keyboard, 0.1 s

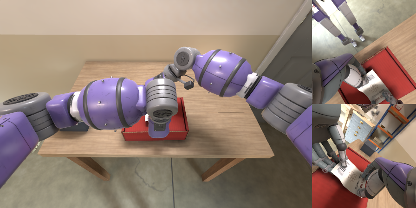R -4 453 365, 1 100 1, -100 1 -2, 33, tips 15 21 124, 21 69 125, 4 70 124, -12 72 121. L -4 441 276, -2 66 75, -1 -76 66, 1, tips 16 -40 124, 21 -55 125, 4 -55 126, -13 -51 122. Base. Head 0 52. Camera 548, 0 79 62, 100 0 0

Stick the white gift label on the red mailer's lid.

R> x18 thumb -1 -8 2 index 0 4 1 middle 0 2 1 L> z11 thumb 0 3 0 index 0 -3 0 middle 0 -3 0 ring 0 -6 0
